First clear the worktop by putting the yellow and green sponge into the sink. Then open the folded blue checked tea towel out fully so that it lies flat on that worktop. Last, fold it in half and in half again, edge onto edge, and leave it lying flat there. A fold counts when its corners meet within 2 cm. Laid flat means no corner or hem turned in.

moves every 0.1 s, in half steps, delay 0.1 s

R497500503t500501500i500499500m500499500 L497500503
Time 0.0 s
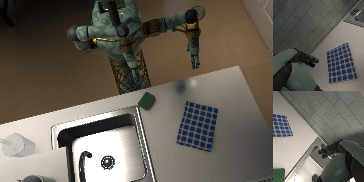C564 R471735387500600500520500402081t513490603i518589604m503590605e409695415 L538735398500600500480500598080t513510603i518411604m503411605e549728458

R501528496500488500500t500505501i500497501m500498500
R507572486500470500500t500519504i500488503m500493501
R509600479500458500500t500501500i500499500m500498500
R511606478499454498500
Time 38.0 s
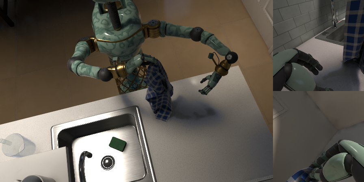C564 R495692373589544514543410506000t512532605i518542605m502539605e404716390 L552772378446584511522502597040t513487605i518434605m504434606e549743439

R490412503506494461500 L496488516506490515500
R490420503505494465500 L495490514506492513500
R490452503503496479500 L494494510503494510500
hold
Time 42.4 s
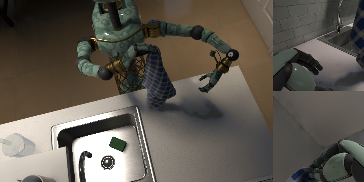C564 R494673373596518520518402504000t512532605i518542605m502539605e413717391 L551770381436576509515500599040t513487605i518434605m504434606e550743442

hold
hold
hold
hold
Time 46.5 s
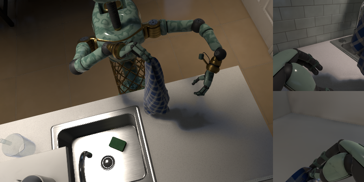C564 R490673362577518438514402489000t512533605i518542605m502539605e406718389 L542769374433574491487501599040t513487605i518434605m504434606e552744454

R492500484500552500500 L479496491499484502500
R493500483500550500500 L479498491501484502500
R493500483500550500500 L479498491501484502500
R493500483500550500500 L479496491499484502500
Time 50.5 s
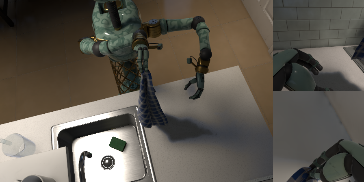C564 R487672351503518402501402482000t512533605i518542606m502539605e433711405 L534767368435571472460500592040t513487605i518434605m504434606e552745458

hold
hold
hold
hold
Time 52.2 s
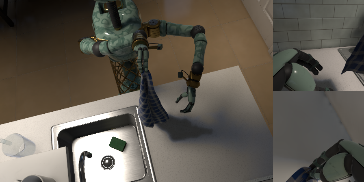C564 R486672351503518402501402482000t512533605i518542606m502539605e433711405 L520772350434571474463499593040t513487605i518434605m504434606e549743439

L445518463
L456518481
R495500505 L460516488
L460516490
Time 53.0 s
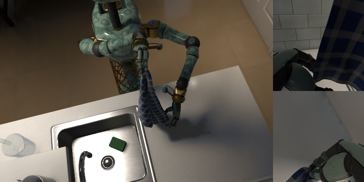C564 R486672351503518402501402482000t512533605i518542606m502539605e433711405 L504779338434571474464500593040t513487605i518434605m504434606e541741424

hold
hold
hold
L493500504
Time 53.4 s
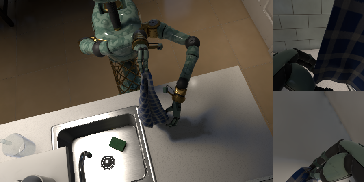C564 R487672351503518402501402482000t512533605i518542606m502539605e433711405 L504779338434571474463500593040t513487605i518434605m504434606e541741424

hold
hold
hold
hold
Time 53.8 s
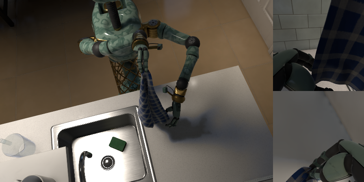C564 R487672351503518402501402482000t512533605i518542606m502539605e433711405 L504779338434571474464500593040t513487605i518434605m504434606e541741424

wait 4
Lt500494500i500505501m500506500
hold
Li500505500m500506499
Lt500494500i500507500m500506500
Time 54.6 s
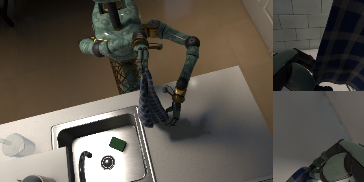C564 R487672351503518402501402482000t512533605i518542606m502539605e433711405 L504779338434571474464500593031t513482605i518438606m504439606e541741424

Li500507500m500506500
Lt500495500i500506500m500505500
Lt500495500i500507500m500506500
Lt500495500i500507500m500506500
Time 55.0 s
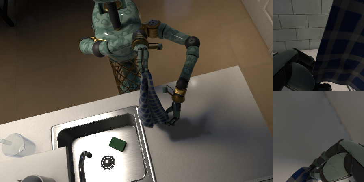C564 R487672351503518402501402482000t512533605i518542606m502539605e433711405 L504779338434571474463500593019t513477605i518446606m504446606e541741424

Lt500494500i500507500m500506500
Lt500494499i500507499m500506499
Lt500494499i500507499m500506499
Lt500494500m500505500
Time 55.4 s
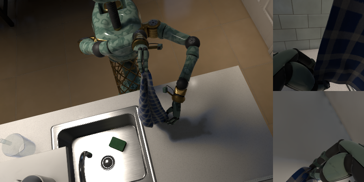C564 R487672351503518402501402482000t512533605i518542606m502539605e433711405 L504779338434571474464500593004t513470605i518454605m504453605e541741424

Li500505499m500505500
Lt500495500i500505499m500505500
Lt500493500m500505500
Lt500492499m500504500
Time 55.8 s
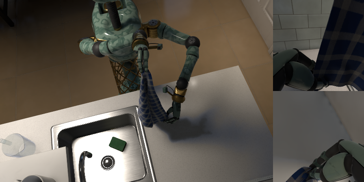C564 R487672351503518402501402482000t512533605i518542606m502539605e433711405 L504779338434571474464500593000t513468606i518457606m504459605e541741424

Lt500491497i499505498m500502499
Lt501479493i498513495m501507497
Lt503469487i497520490m501510494
Lt504466484i497522488m501512493
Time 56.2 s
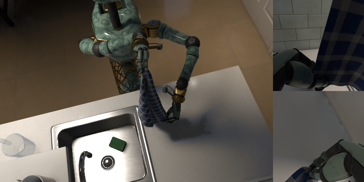C564 R487672351503518402501402482000t512533605i518542606m502539605e433711405 L504779338434571474464500593000t513467606i518457606m504460606e541741424

Lt504466484i497522489
Lm501511494
hold
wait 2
R492520502504494501500 L532482518495502489500
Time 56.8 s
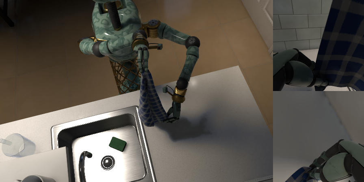C564 R487672351503518402501402482000t512533605i518542606m502539605e433711405 L504779338434571474463500593000t513467606i519457606m503462605e541741424

R490538501511488503500e474516465 L570462531490506478500
R490544501512484505500 L582454536488508472500
R492544500511484503500 L582456536488508472500
R490544501513486503500 L582456536488508472500
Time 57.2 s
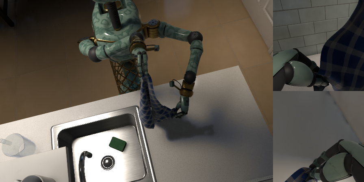C564 R486679351510524403505403477000t512533605i518542606m502539605e427713399 L517772343444578472468511594000t513467606i519457606m503462605e546740432

R490544501514486505500 L582456534488508472500
R491544498514484505500 L582456534488508472500e511510524
R491544498513484503500 L580456535488508472500e508506521
R491544498511484503500 L579456533488506472500e504498522
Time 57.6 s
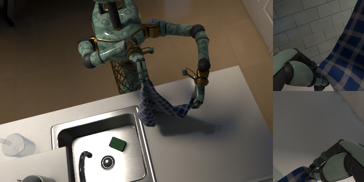C564 R485689350520533408511406468000t512533605i518542605m502539605e420716393 L537763350459585467477525594000t513467606i519457606m503462605e549740441

R491542498512486505500 L575452534486502473500e503498520
R491544498514486505500 L569448533483490474500
R492544500513484503500 L565446533479480477500
R492542500511484503500 L560444532477478477500
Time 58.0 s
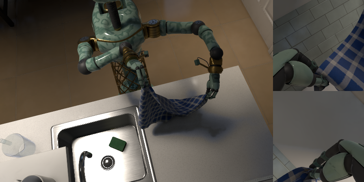C564 R485700350529542414518410461000t512533605i518542605m502539605e414721389 L555752357477588458483539590000t513467606i519457606m503462605e551740448

R491542498514486505500 L558442532475478478500
R491544498514486505500e482530486 L558442530476476479500
R491544498512484505500 L559444528478476479500
R493544496511484503500 L559444528477476477500
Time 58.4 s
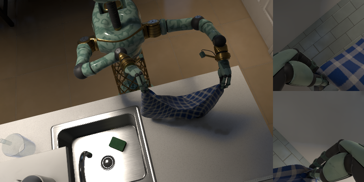C564 R484709349538551423526414456000t512533605i518542605m502539605e408726386 L570739363500580440476558578000t513466606i519457606m503462605e552741455

R493544496513486503500 L558442530477476477500
R491544498514486505500 L558444530478476479500
R492540500512486505500 L555448527478478481500
R494524502507490502500 L532468518486488487500
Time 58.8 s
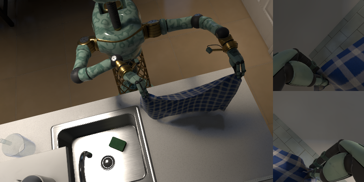C564 R483720348545559433534419451000t512533605i518542605m502539605e402731384 L585727368524567430475574563000t513466606i519457606m503462605e552741458

L506488509495496495500
L497498503
L496500501
hold
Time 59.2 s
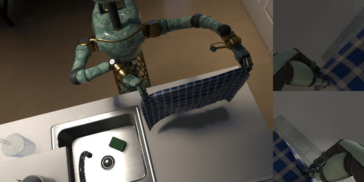C564 R483723348547562437537421450000t512533605i518542605m502540605e400733383 L590722370531561428475579556000t513466606i519457606m503463605e552741459

hold
hold
R496498501
R496496499 L494498502
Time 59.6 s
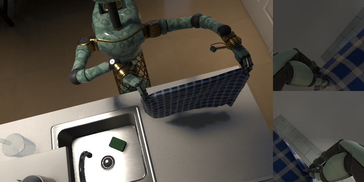C564 R483723348547562437537421450000t512533605i518542605m502540605e400733383 L590722370531561428475579556000t513466606i519457606m503463605e552741459

R496498499
L494500502
hold
hold
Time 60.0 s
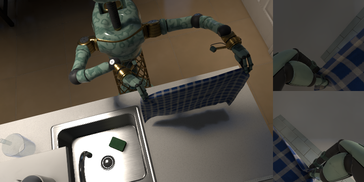C564 R483723348547562437537421450000t512533605i518542605m502540605e400733383 L590722370531561428475579556000t513466606i519457606m503463605e552741459

hold
hold
hold
hold
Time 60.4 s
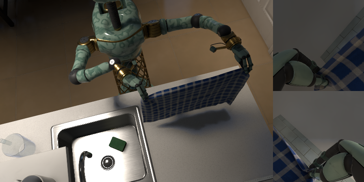C564 R483723348547562437537421450000t512533605i518542605m502540605e400733383 L590722370531561428475579556000t513466606i519457606m503462605e552741459

hold
hold
hold
hold
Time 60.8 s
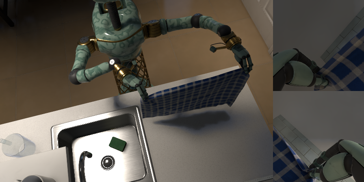C564 R483723348547562437537421450000t512533605i518542605m502540605e400733383 L590722370531561428475579556000t513466606i519457606m503462605e552741459

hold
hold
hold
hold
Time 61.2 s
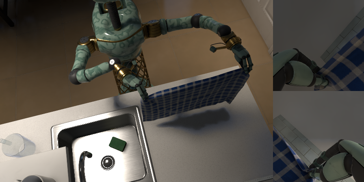C564 R483723348547562437537421450000t512533605i518542605m502540605e400733383 L590722370531561428475579556000t513466606i519457606m503462605e552741459

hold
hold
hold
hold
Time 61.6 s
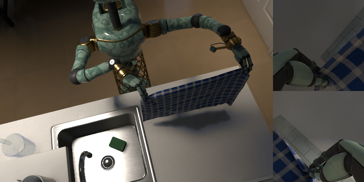C564 R483723348547562437537421450000t512533605i518542605m502540605e400733383 L590722370531561428475579556000t513466606i519457606m503462605e552741459

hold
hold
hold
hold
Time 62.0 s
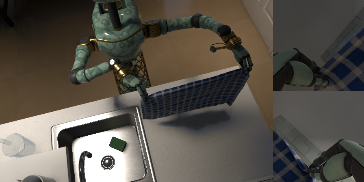C564 R483723348547562437537421450000t512533605i518542605m502540605e400733383 L590722370531561428475579556000t513466606i519457606m503462605e552741459

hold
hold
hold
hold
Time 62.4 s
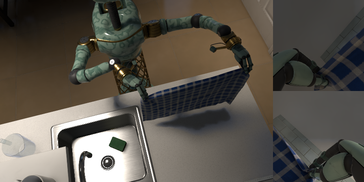C564 R483723348547562437537421450000t512533605i518542605m502540605e400733383 L590722370531561428475579556000t513466606i519457606m503462605e552741459

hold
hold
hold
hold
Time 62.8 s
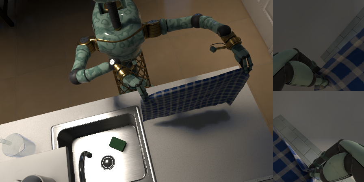C564 R483723348547562437537421450000t512533605i518542605m502540605e400733383 L590722370531561428475579556000t513466606i519457606m503462605e552741459

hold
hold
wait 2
R502500470497492497500e505520495 L501500471499490498500
R509502440495482495500e502528493 L507500440498482499500
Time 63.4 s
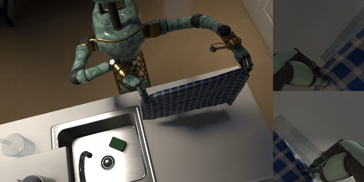C564 R483722347548561437537421451000t512533605i518542605m502540605e400733383 L590722369532561428475579556000t513466606i519457606m503462605e552741459

R507506426494478493500e505524495 L507502426498480499500
R507506424494478493500e512516497 L507504426497480497500
R508506428492478494500 L506504430497480497500
R508508438492480494500 L506504438496480499500
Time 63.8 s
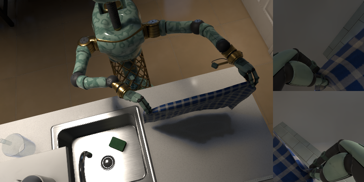C564 R487724330560557444541418460000t512533605i518542605m502540605e400737382 L594723352544560433468580550000t513466606i519457606m503463605e550736445

R506508451 L506506451495484497500
R505510464497498497500 L503512464495488495500
R504516470499500498500 L501514471495492495500
R503518472 L499516471495492495500
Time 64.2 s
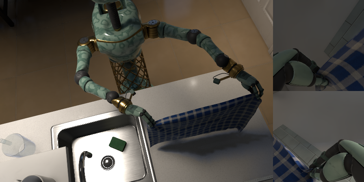C564 R489726318565554447542416465000t512533605i518542605m502540605e407734383 L596725341552557436464582544000t513466606i519457606m503463605e544735430

R496516478498502499500 L498522478
R494522487 L494530485e451510439
R494534502501500502500 L492530500502502501500e486516479
R490534517503498505500 L489526522503504503500
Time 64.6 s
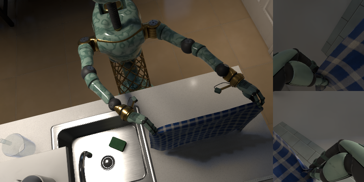C564 R490730312565553446541415466000t512533605i518542605m502540605e416729386 L597731334554555437465584542000t513466606i519457606m503463605e535736418

R489546538506496509500 L489534542507508504500
R490562556506494515500 L488554557512514507500
R484570566507492519500 L485570562518518512500
R482578573510490520500 L480582565523522515500
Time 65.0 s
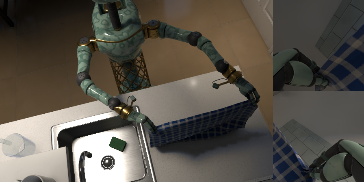C564 R489742319562561451550421464000t512533605i518542605m502540605e407737382 L597740342547562437465579551000t513466606i519457606m503463605e545740431

R483584575512488522500 L479588570524524514500
R485586574512486522500 L482588571523526515500
R485588576512486524500e471522501 L482586571523524515500
R486590578513486526500 L481586575517516510500
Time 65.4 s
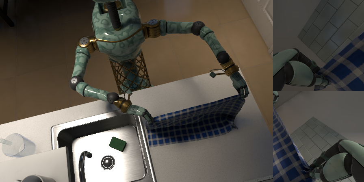C564 R485760334555574461565433464000t512534605i518542605m502540605e396746382 L593760357528576442468565569000t513466606i519457606m503463605e551743448

R484590581514486527500 L479588578514510505500
R485588583515486527500 L478586580511510503500
R485584583515486527500 L478582582511510503500
R483582583514486529500 L480580582514508505500
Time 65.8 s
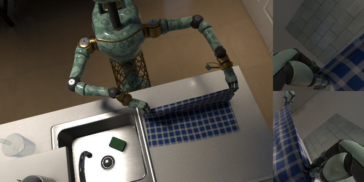C564 R482780352542587474580451466000t512534605i518542605m502540605e391750383 L590780374520583447472556578000t513466606i519457606m503463605e552748463

R483580583514486529500 L480580582514508505500
R485576583516486529500e514516498 L481574584513508503500
R485572583516486529500e518516497 L481568584513510503500
R483564583514484529500e524508496 L480564582512510505500e474538544
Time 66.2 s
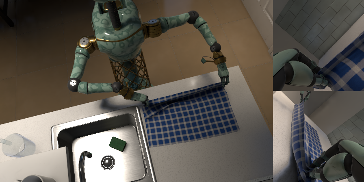C564 R479797370525596487592473471000t511534604i518542606m502540605e391753383 L586797393515588454476548584000t513466606i519457606m503463605e548755476

R484556579514486527500 L482556579512508505500
R486548570512488524500 L486548572511508503500
R487538559510490520500 L489538559509508502500
R490526542506492515500 L491524544506504500500
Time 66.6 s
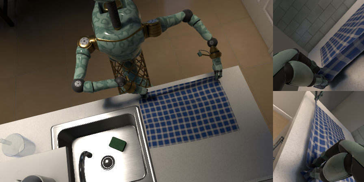C564 R475809387506600497597493479000t511534604i518542606m502540605e396755382 L582809409509591460480541589000t513466606i519457606m503463605e542762486

R493516527505494511500 L495514528504502501500
L497506513
L499500504502500499500
L499498502502500499500
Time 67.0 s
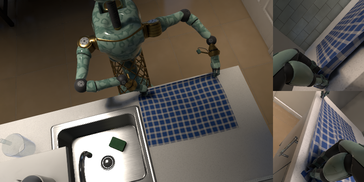C564 R474812392500600500598500482000t511534604i518542606m502540605e399754382 L581812414508592462481538590000t513466606i519457606m503463605e539764489

R497500503 L499498502
hold
hold
R498506501
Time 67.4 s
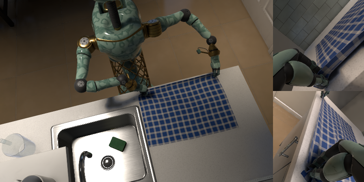C564 R474812392500600500598500482000t511534604i518542606m502540605e399754382 L581812414508593463482538591000t513466606i519457606m503463605e540764489

R498510501
R496508501
R494508502t504527487 Lt503468485i496521489m501508495
R490508503t503517492i498490495m502497497 Lt501480492i498512495m500500498
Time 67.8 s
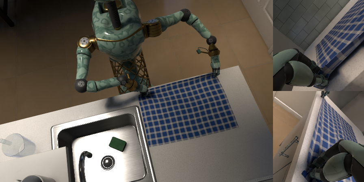C564 R474813392500600500598500482000t511534604i518542606m502540605e399755382 L581812414508593463481538591000t513466606i519457606m503463605e540764489

R485508504t502505498i499499499m501502499 L500496500t500499498i499497499m500489500
R480508503t501489500i500513500m501514500e488512503 Lt499511498i499487500m500483500
R480506503t502496501i501505500m501506500 L501494504t498513498i498486499m500485500
R482506503t502487500i501514499m502514500 L508488514t499512499i498490499m500489500
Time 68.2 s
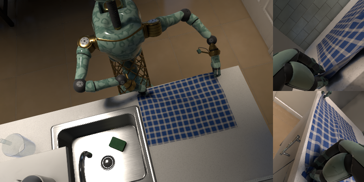C564 R472813392500600500598500482004t512531604i517548605m503548605e397756382 L581812414508593463481538591007t513469605i519450606m503450605e540764489

R484504502t501492500i501508499m502508500 L516482521t500504500i499499499m500498500
R485504504t501483499i501516498m502516499 L516472523t500507500i500495500m500493500
R488504503t501478499i501517499m502520499 L513462519
Rt500478499i500510501m501520499 L508452514
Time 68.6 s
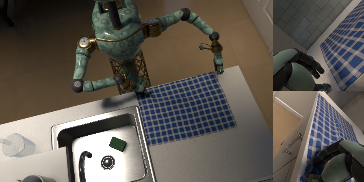C564 R469814393500600500598500482035t514517604i518565604m505564604e394756383 L585806418508593463481538591027t513481604i518441605m503440605e540762490

R496500501t500482498m500515499 L505454509
R496486501t499489499m499504501 L499472504
R496468501t500512500i499493500m498495501
R498444501t501527499i499486498m499489501
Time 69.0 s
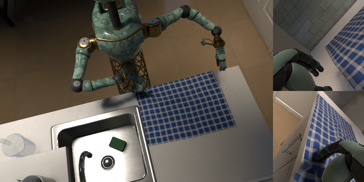C564 R469811393499600500598501482059t513501603i518568605m505577604e394755383 L586799419508593463482538591031t512483604i518439605m503438605e540759491

R499436502t500505501i500501500m499496501e501460498
R499460504t499498501i500506501m500496501
hold
Rm500498500
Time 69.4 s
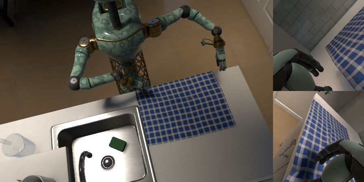C564 R469801393499600500598501482043t513512604i518566605m504569605e393748382 L586799420508593463481538591032t512483604i518439605m503438605e540759491

hold
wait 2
R498500501 L499498502
R500500500 L501498502
hold
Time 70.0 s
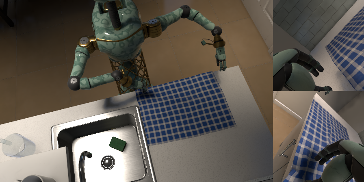C564 R469802393500600500598500482044t513511604i518568606m504568605e393748382 L587799420508593463481538591032t512483604i518439605m503438605e540759491

hold
hold
R500498475500524500500t500505500i500495500m500495500 L496496468509496502500
R505494449500550500500 L495494433518494506500
R509492440500556500500t500505500i500495500m500495500 L493496419522494506500
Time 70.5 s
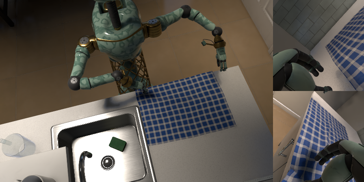C564 R469801390499600500597501475042t512512604i518567606m504567605e393748382 L587799417508594466480535591032t512483604i518439605m503438605e541757489

R509492440500556500500t500503500m500499500e526504495 L495496419522492505500
R507494442500558500500t501512498i500492498m500497499e532506496 L494498423520492505500
R506496445500558500500t500504499i500496499m500499500e536504497 L493502425518492506500
R506502445498556501500t500498500i500501500e539506498 L493510427520490505500
